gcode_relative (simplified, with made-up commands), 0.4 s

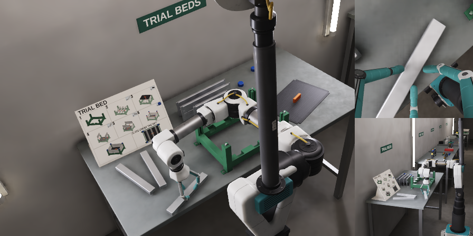R 394 106 34, 7 -18 -98, -95 -32 -1, 43, tips 0 -28 200, 24 14 200, -24 14 200. Base. Camera -566 518 1368, 69 -31 -66, -51 -85 -14

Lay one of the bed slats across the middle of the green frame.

G91 G1 X0.0 Y0.1 Z-2.2 A0.0 B0.0 C0.0 S22.0
M100 (thumb) 0.0 7.8 -2.7
M100 (index) -10.6 -6.1 -2.6
M100 (middle) 9.9 -5.8 -2.6
